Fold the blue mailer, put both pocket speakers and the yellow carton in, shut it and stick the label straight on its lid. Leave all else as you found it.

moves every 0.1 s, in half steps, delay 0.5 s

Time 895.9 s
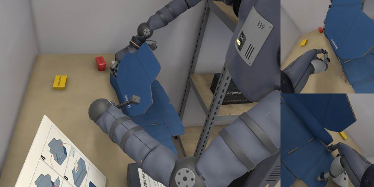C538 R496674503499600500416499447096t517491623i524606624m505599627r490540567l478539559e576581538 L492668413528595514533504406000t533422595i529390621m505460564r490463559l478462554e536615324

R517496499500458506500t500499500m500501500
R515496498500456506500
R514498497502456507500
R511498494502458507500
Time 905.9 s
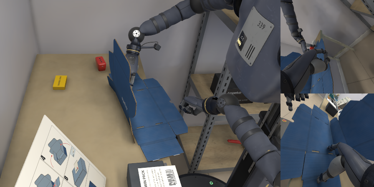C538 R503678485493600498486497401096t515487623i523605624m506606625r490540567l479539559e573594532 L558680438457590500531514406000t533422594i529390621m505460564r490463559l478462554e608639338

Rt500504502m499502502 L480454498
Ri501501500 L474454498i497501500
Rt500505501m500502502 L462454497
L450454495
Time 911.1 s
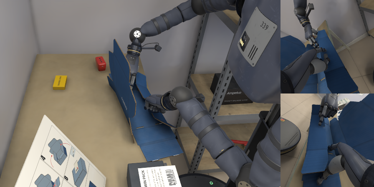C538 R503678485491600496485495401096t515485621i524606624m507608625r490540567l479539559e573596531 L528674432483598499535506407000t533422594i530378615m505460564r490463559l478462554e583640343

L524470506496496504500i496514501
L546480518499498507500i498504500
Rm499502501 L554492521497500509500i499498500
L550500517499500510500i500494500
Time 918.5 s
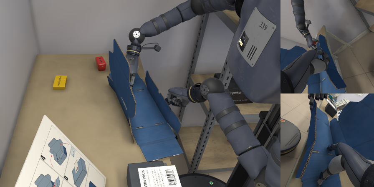C538 R502678485492600495486494401096t515483620i524606624m507606625r490540567l479539559e573596531 L545665432469595495535506406000t533422595i525401625m505460564r490463559l478462554e596641342

L516530419510506495500i500499500
Rt500501500 L521534404511508494500
L520530412511506494500
L517522429508502494500
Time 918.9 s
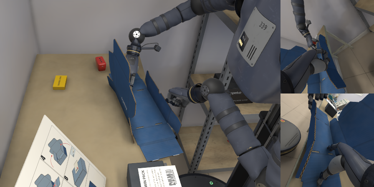C538 R502678485492600495486494401096t515483619i524606624m506606625r490540567l479539559e573596531 L545665432469595495535506406000t533422595i529391621m505460564r490463559l478462554e597641341

L511516444504500493500
L476512456504496487500
L438510467506494481500
Rm499499501 L416510487506496476500
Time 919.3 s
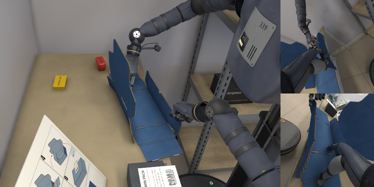C538 R503678485492600496486494401096t515482620i524606624m506606625r490540567l479539559e573596531 L549671416471596503530512406000t533422595i529390621m505460564r490463559l478462554e600637322

L415510509505498472500
L423508535503500470500i499501500
L437508556500500467500i498500500
L456504571493500463500
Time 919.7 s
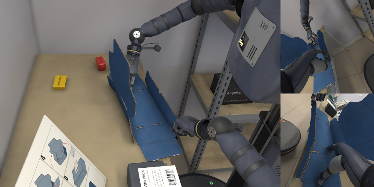C538 R503678485491600495486494401096t514483619i524606624m506607625r490540567l479539559e573596531 L549673404478597508533515407000t533422595i529390621m505460564r490463559l478462554e600630306

L474498577486502462500
Rm499500502 L497496579483506460500
L515494572483506460500
Rm498500503 L513496545488504475500i500498499
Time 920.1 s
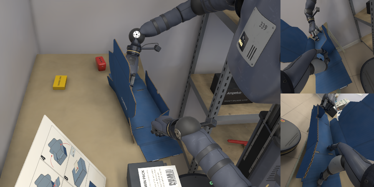C538 R503678485492600496486494401096t514482619i524606624m506606625r490540567l479539559e573596531 L534675407498599511536511407000t533422595i530392622m505460564r490463559l478462554e581631308

L502500515495502490500i501498499
hold
Rm498499502
Li501499500
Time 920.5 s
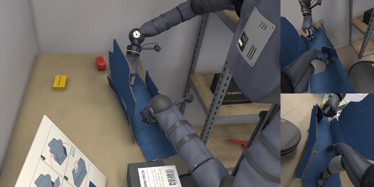C538 R503678485492600495486494401096t515482619i524606624m506606625r490540567l479539559e573596531 L532674422527596501534492406000t533422595i528391622m505460564r490463559l478462554e564634327

hold
Li501500500
Li501500500
hold
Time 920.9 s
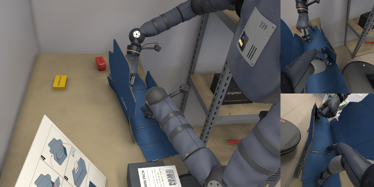C538 R503678485492600495486494401096t515483620i524606624m506607626r490540567l479539559e573596531 L534674425534594497532486406000t533422595i528389621m505460564r490463559l478462554e560633334

hold
L483504471508496518500i501501501
L475502439515494536500
Rm498499501 L500494412513496548500
L531484411506498549500
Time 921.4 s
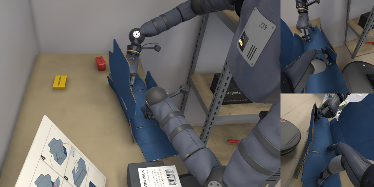C538 R503678485492600495486494401096t515483619i524606624m506607626r490540567l479539559e573596531 L534674425534594498532486406000t533422595i528389621m505460564r490463559l478462554e560633334

L559482451496500548500i499500500
L575482499487500546500
L587484532480498545500
L585486547477498539500
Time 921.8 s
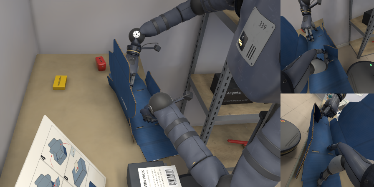C538 R503678485492600495486494401096t515483619i524606624m506607626r490540567l479539559e573596531 L531674419521598503536496407000t533422595i529390622m505460564r490463559l478462554e565633325

L537486557485498525500
Rm499499502 L478486559
L448490539
L452492513
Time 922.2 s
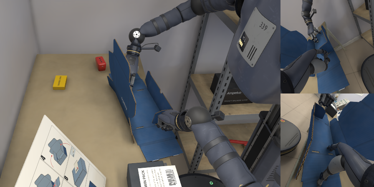C538 R503678485492600495486494401096t514482619i524606624m506606625r490540567l479539559e573596531 L542670408485599503535508407000t533422595i529390622m505460564r490463559l478462554e585633311

L490500499i500499499
L527510492
L538516465503500497500i500500499
Rm499499503 L523514437505498491500
